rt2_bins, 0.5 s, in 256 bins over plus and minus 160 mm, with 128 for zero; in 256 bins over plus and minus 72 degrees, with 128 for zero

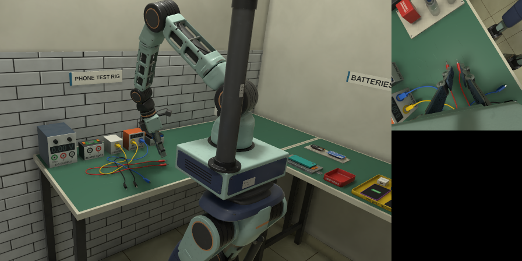R 459 -31 73, -9 -33 -94, -96 27 -1, 21. Base. Camera -620 714 657, 71 -61 -34, -63 -77 8

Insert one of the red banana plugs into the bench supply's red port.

0 125 129 93 128 128 127 215 128 128 128
